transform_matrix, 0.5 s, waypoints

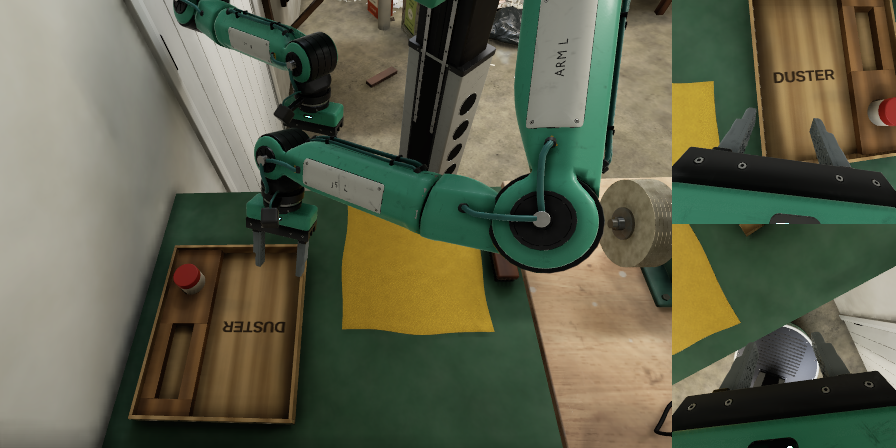R 347 36 106, 21 12 -97, 50 -87 0, 65. L 550 190 105, 45 27 -85, 55 -83 3, 66. Base. Camera 629 514 732, -28 -43 -86, -76 64 -7
right matrix: 0.841 0.496 0.214 0.347 0.481 -0.868 0.121 0.036 0.246 0.001 -0.969 0.106; gripper: 0.065
left matrix: 0.704 0.553 0.446 0.550 0.486 -0.833 0.266 0.190 0.519 0.030 -0.855 0.105; gripper: 0.066
base: 0.000 0.000 0.000

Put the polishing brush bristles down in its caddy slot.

right matrix: 0.841 0.496 0.214 0.347 0.481 -0.868 0.120 0.037 0.246 0.002 -0.969 0.107
left matrix: 0.613 0.741 0.273 0.401 0.677 -0.671 0.302 0.293 0.408 -0.001 -0.913 0.096
